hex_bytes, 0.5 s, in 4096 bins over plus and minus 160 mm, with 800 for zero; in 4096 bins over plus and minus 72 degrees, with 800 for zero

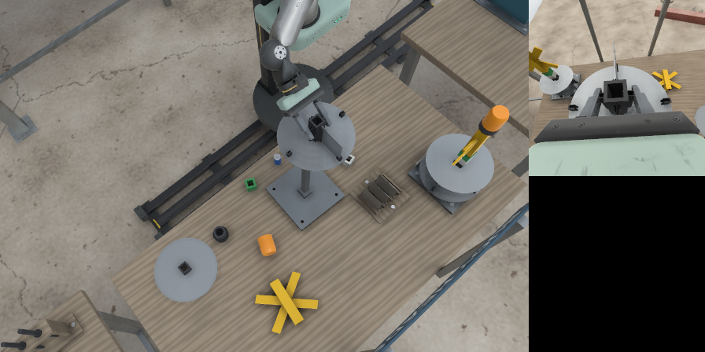R 75 1036 574, 49 62 -61, -79 1 -62, 52. Base. Camera 2178, -6 92 39, 100 7 0

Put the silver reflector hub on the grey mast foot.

79E96B8698018027F89EB800800800
